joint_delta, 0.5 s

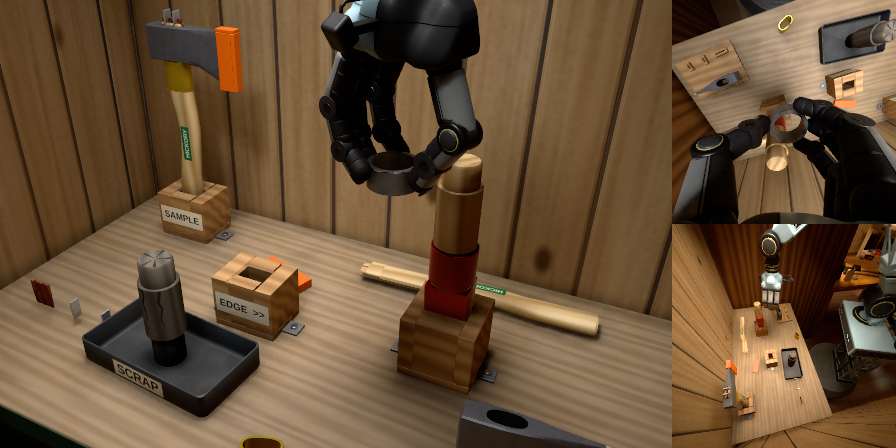R joints 6 15 6 117 3 48 -92, 604 9 301, 0 6 -100, 1 100 6, 46, tips 0 -29 174, 30 20 175, 0 40 179, -30 25 176. Torso joints 480. Camera 174 -350 548, 60 63 -49, 72 -69 0

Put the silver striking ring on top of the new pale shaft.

R495573479352513581478486t500535484i500490496m500463490r500483495 T501
